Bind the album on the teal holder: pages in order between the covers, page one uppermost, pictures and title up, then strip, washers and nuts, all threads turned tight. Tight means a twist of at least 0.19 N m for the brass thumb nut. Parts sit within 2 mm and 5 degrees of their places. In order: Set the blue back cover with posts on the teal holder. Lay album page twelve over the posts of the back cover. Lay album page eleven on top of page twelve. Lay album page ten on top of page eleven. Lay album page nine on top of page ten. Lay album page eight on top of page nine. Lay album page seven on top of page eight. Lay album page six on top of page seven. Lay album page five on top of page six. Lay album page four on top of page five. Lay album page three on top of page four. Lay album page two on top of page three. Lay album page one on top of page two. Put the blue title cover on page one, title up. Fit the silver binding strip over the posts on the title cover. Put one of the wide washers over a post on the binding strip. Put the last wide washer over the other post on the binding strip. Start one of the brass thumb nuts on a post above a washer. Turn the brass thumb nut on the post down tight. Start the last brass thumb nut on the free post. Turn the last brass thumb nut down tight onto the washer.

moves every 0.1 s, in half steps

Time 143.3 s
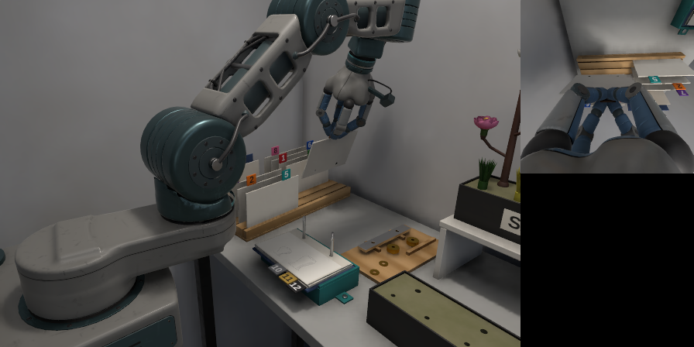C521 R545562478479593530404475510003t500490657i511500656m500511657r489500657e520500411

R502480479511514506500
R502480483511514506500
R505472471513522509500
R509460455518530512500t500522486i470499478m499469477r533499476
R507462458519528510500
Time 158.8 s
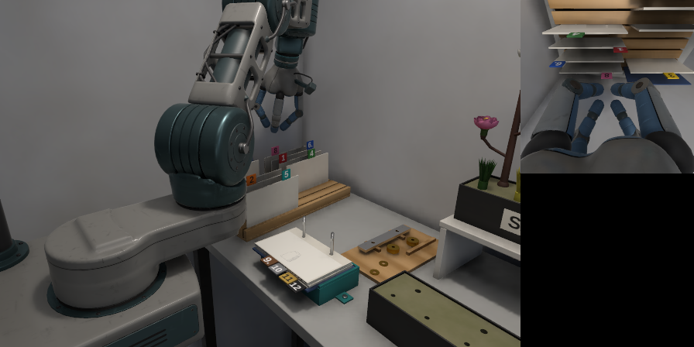C521 R511565511484597519402483507025t500478657i522500657m500522657r478500657e501494432

hold
hold
hold
R498532504486500488500
R494564506472500476500
R489572508472500476500
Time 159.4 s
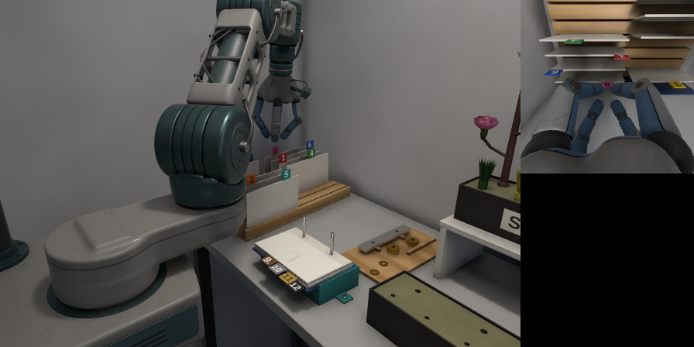C521 R510574512494600507401493509025t500478657i522500657m500522657r478500657e498497437

R492562502480500482500
R499544497490500490500
R500530500
R499514502
hold
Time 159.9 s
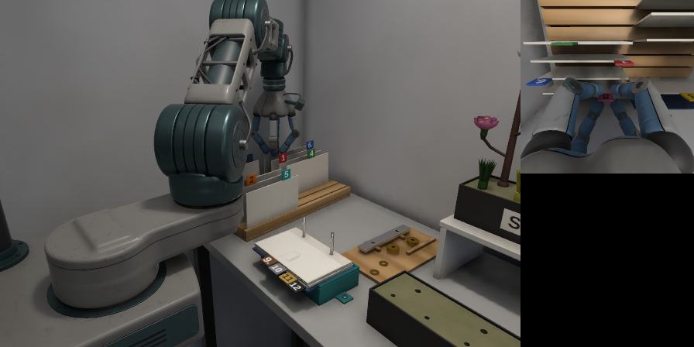C521 R510582512500600500400500509025t500478657i522500657m500522657r478500657e493502443

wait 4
R502500501
hold
hold
hold
Rt500504500i495500500m500496500r505500500
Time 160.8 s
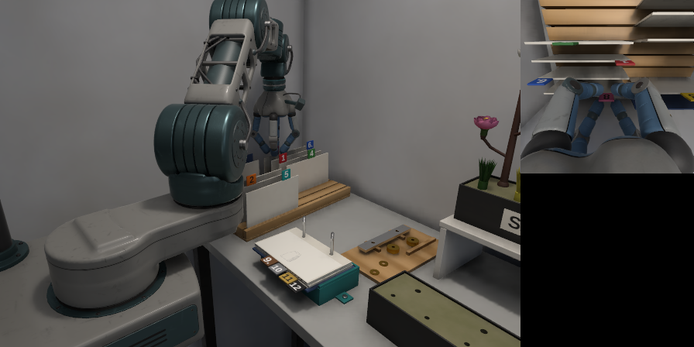C521 R510582512500600500400500509024t500478657i522500657m500522657r478500657e493502443

hold
Rt500505500i495500500m500496500r505500500
Rt500505500i495500500m500496500r505500500
Rt500505500i495500500m500496500r505500500
Rt500505500i495500500m500496500r505500500
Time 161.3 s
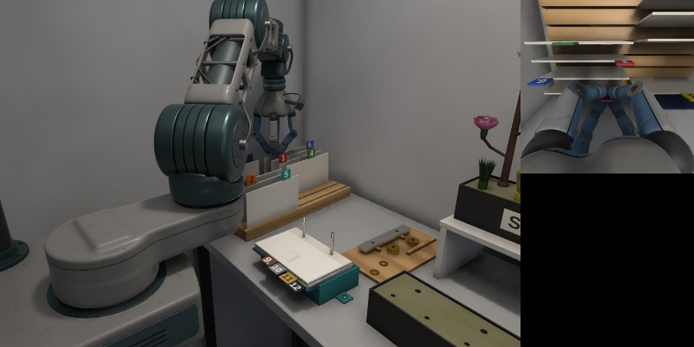C521 R510582512500600500400500509011t500486657i514500658m500516657r485500658e493502443

Rt500505500i495500500m500496500r503500500
Rt500499500i499500500m500495500r500500499
Rt500508496i487500493m500488494r514500493
Rt500517489i475500483m500476484r526500483
Rt500523484i466500474m500468475r534500475
Rt500522485i467500475m500470477r532500476
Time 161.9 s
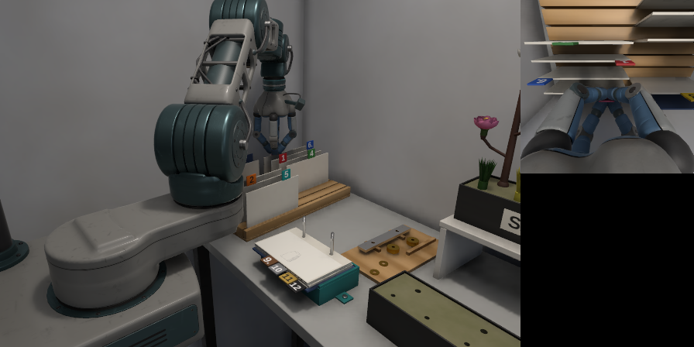C521 R510582512500600500400500509003t500489656i511500657m500511656r489500656e493502443

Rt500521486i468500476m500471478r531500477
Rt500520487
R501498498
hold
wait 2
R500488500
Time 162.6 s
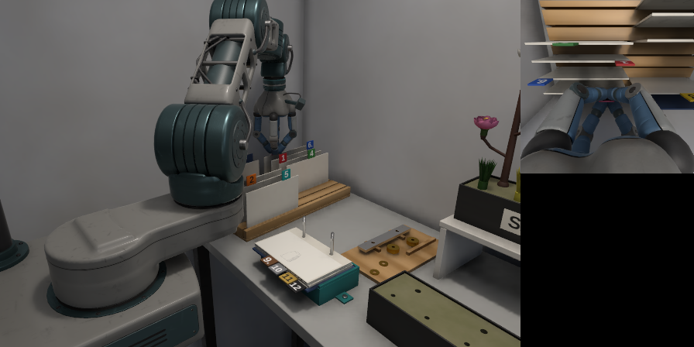C521 R510582512500600500400500509003t500489656i511500657m500511656r489500656e493502443

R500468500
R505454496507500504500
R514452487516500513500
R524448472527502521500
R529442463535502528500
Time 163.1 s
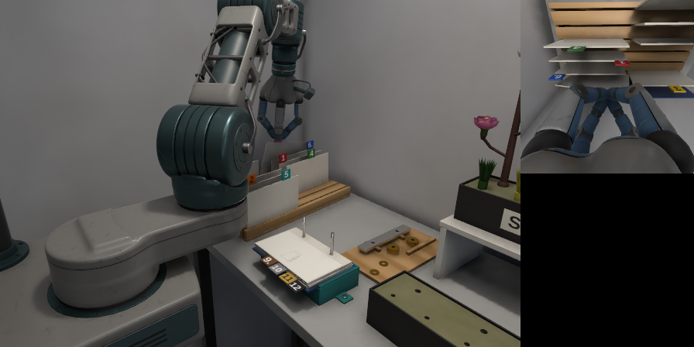C521 R513570508490599514401489509002t500489656i510500656m500511656r489500656e499496434

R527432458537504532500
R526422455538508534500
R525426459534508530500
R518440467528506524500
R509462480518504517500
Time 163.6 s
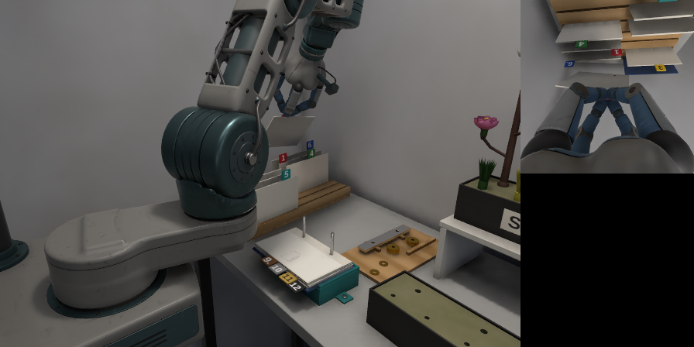C521 R519552499471585543407464508002t500489656i510500656m500511656r489500656e509487413

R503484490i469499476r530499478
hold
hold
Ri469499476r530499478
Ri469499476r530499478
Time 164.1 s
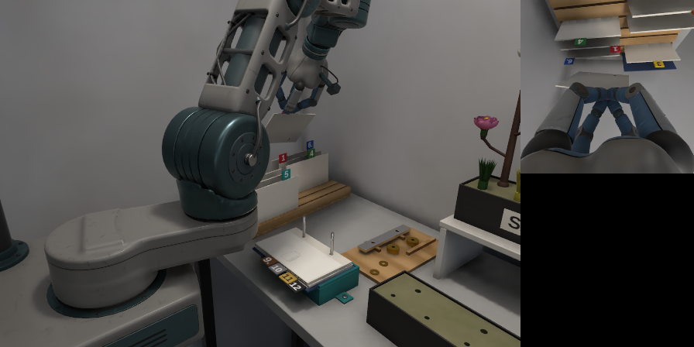C521 R519551499469584545408462507002t500490656i510500656m500511656r489500656e511487411

Ri469499476r530499478 B498500500
Ri469499476r530499478 B492500500
Ri469499476r530499478 B482500500
Ri469499476r530499478 B472500500
Ri469499476r530498478 B463500500
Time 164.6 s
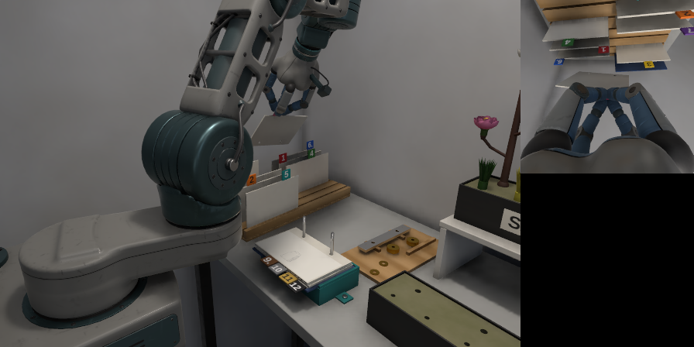C521 R512551493469584545408462507002t500490656i510500656m500511656r489500656e505487406

Ri469498476r530498478 B456500501
Ri469498476r530498478 B449500501
Ri469498476r530498478 B443500501
Ri468498476r530498478 B438500500
Ri468498476r530498478 B435500500
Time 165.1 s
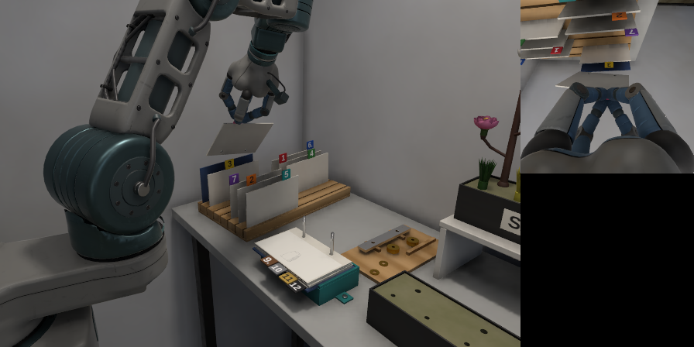C521 R487551475469584544408462507002t500490656i510500656m500511656r489500656e481487389

Ri468498476r530498478 B433500501
Ri468498476r530498478 B433500501
Ri468498476r530498478 B434500501
Ri468498476r530498478 B437500500
Ri468498476r530498478 B440500500
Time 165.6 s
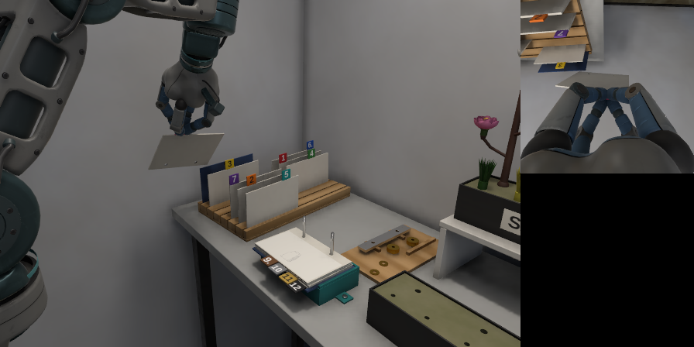C521 R457551453469584545408462507002t500490656i510500656m500511656r489500656e452487367

Ri468498476r530498479 B445500501
Ri468498476r530498479 B452500501
Ri468498476r530498479 B459500501
Ri468498476r530498479 B467500500
Ri468498476r530498479 B476500500
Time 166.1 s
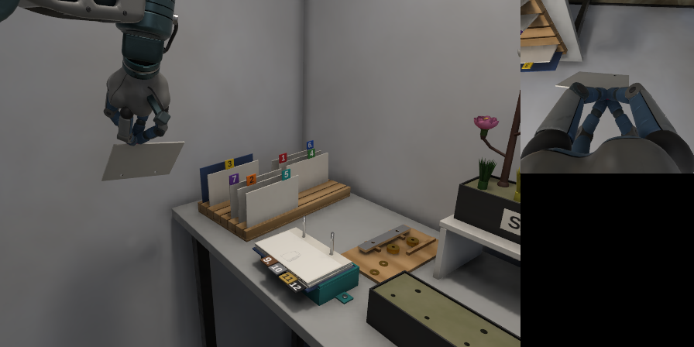C521 R438551438469584545408462507002t500490656i510500656m500511656r489500656e432487351

Ri468498476r530498479 B486500500
Ri468498476r530498479
Ri468498476r530497479
Ri468498476r530497479
Ri468497476r530497479
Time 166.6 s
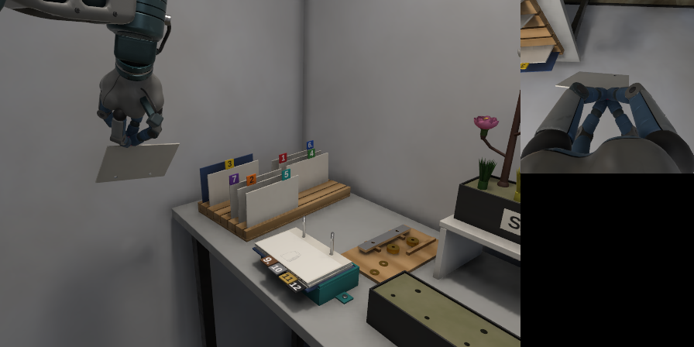C521 R437551437469584544408462507002t500489656i510500656m500511656r489500656e429487349

Ri468497476r530497479
Ri468497476r530497479
Rt500519488i468497476r530497479
Ri468497476r530497479
Ri468497476r530497479
Ri468497476r530497479
Ri468497476r530497479
R513504493505512498500i468497476r530497479
R536514483514532496500i468497476r530497479
R554518472517544493500i468497476r530497479
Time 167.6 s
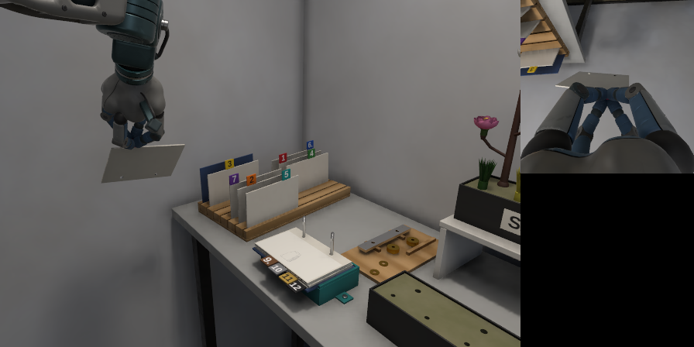C521 R440552436474582551409462515002t500489656i510500656m500511656r489500656e427484344

R559520471519548490500i468497476r530497479
R558522472519548490500i468497476r530497479
R556522471519548490500i468497476r530497479
R558522472520550493500i468497476m500472479r530497479
R557522474520548493500i468497475r530497478
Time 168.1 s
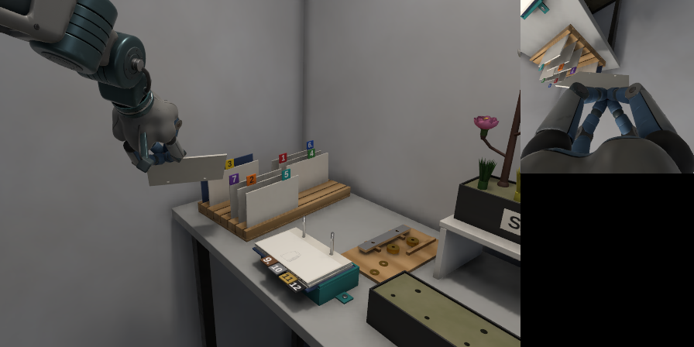C521 R457558429507572569420463547002t500489656i510500656m500511656r489500656e420479330

R555522473519548490500i468497475r530497478
R555522473519550490500i468497475r530497478
R554524475518548492500i468497475r530497478
R555522478518548492500i468497475r530497478
R558522477520550493500i468497475r530497478
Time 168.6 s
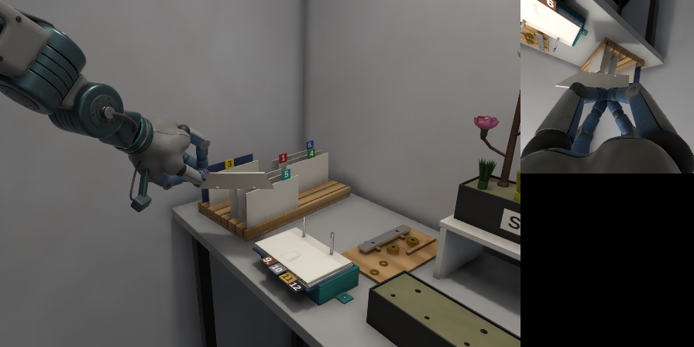C521 R473564422543558569443458571002t500489656i510500656m500511656r489500656e416478332

R555522478521550491500i468497475r530497478
R555524478519548490500i468497475r530497478
R554524479518548492500i468497476r530497479
R554522479518548492500i468497476r530497479
R551522482519546490500i468497475r530497478
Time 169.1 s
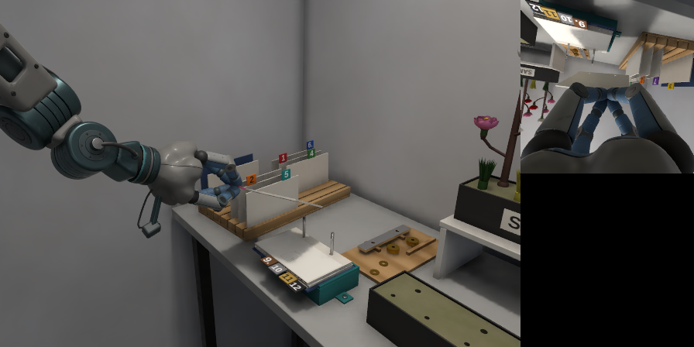C521 R489569416574543552473448581002t500489656i510500656m500511656r489500656e416483353

R545526484519542490500i468497475r530497478
R540530485519536490500i468497475r530496478
R527534487516528488500i468497475r530496478
R511538492512516486500i468497475r530496478
R502534496509506487500i468497475r530496478
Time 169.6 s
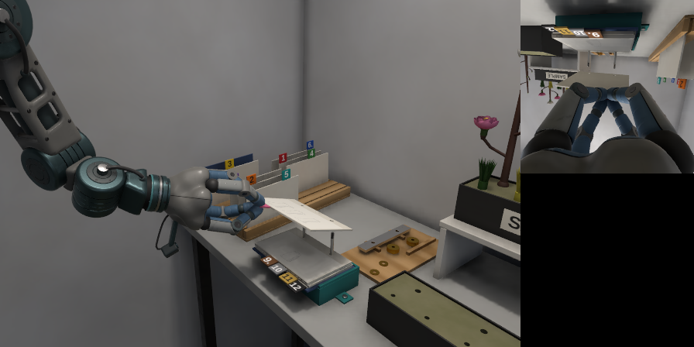C521 R497577412589528536489438577002t500489656i510500656m500511656r489500656e417498379

R498524499507502492500i468497475r530496479
R499512497i468496475r530496479
R498504499501500498500i468496475r530496479
R500502500501500498500i468496475r530496479
Ri468496475r530496479
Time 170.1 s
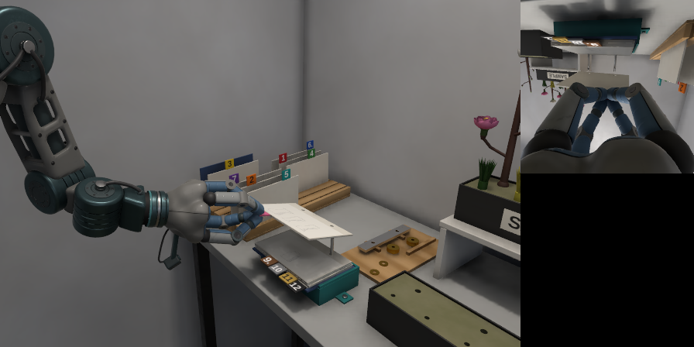C521 R497581411590524536487436575002t500489656i510500656m500511656r489500656e418506385

Ri468496475r530496479
Ri468496475m500472480r530496479
Ri468496475r530496479
Ri468496475r530496479
Ri468496475r530496479
Ri468496475r530496479
Ri468496475r530496479
R498500499i468496475r530496479
Ri468496475r530496479
Ri468496475r530496479
